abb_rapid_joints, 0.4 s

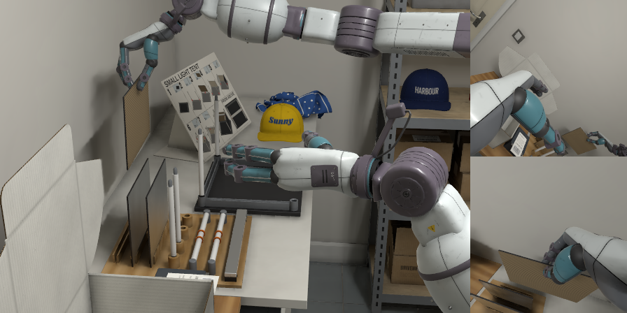R joints 89 48 -56 44 88 -60 3, 926 -566 1173, 10 38 -92, 99 -15 5, 0, tips 21 48 153, 34 66 154, 9 67 154. L joints 26 21 -3 133 40 -58 87, 633 106 1259, 38 -92 -9, -92 -39 6, 119, tips 21 13 152, 30 -130 154, 6 -130 154. Torso joints 546. Base. Camera 724 1174 1685, -3 -92 -38, -100 3 -1
T_ROB_R: MoveAbsJ [88.9,48.1,-55.9,43.5,87.6,-59.8,2.7], vmax, fine, tool0;
T_ROB_R: g_MoveTo 0.0;
T_ROB_R: Set_thumb [21.3,47.8,152.6];
T_ROB_R: Set_index [33.7,66.1,154.3];
T_ROB_R: Set_middle [9.0,66.8,153.7];
T_ROB_L: MoveAbsJ [26.4,21.2,-2.9,133.3,39.7,-58.3,87.1], vmax, fine, tool0;
T_ROB_L: g_MoveTo 119.0;
T_ROB_L: Set_thumb [21.4,13.5,151.9];
T_ROB_L: Set_index [29.9,-129.6,153.6];
T_ROB_L: Set_middle [5.8,-130.1,154.5];
Set_torso [546.4];
Set_base [0.0,0.0,0.0];

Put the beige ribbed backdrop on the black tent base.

T_ROB_R: MoveAbsJ [89.2,54.1,-55.0,42.3,92.0,-63.0,-3.5], vmax, fine, tool0;
T_ROB_R: Set_thumb [23.4,68.9,144.5];
T_ROB_R: Set_index [31.0,54.6,149.5];
T_ROB_R: Set_middle [7.9,57.0,148.8];
T_ROB_L: MoveAbsJ [26.4,21.2,-2.9,133.3,39.6,-58.3,87.1], vmax, fine, tool0;
T_ROB_L: Set_thumb [21.3,13.5,151.9];
Set_base [-0.1,0.0,0.0];
